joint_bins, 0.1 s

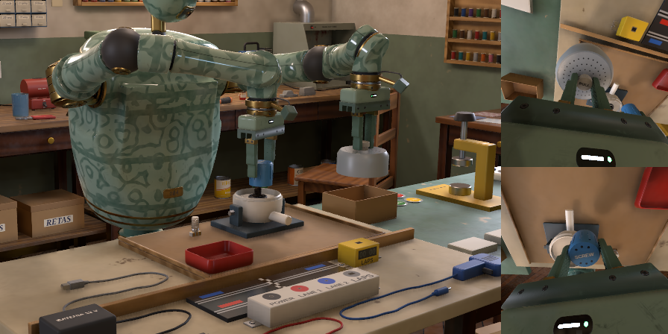R joints 120 11 -109 80 -97 95 -160, 533 -30 159, 0 0 -100, 26 -96 0, 51. L joints 108 12 -80 42 133 -129 77, 652 160 214, 0 0 -100, 1 -100 0, 25. Torso joints 268. Base. Camera 1870 -1165 533, -75 62 -21, 64 77 1

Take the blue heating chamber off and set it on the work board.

123 129 125 118 127 126 133 95 128 128 128 128 128 128 128 1 128 128 128 128
